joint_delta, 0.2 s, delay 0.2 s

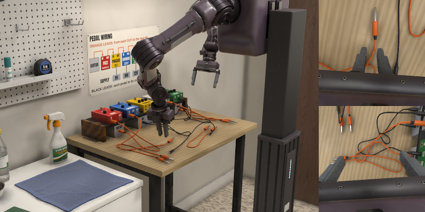R joints 37 56 -46 83 -82 2 2, 441 -271 185, -10 46 -88, 98 21 0, 110. L joints 38 55 -82 100 -45 -21 36, 349 173 58, 4 -26 -96, -99 -14 0, 20. Torso joints 914. Base. Camera -833 1640 741, 61 -74 -28, -77 -64 1

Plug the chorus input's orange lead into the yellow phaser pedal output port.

R501499500499500500500500 L498526509520507526494500 B500500500
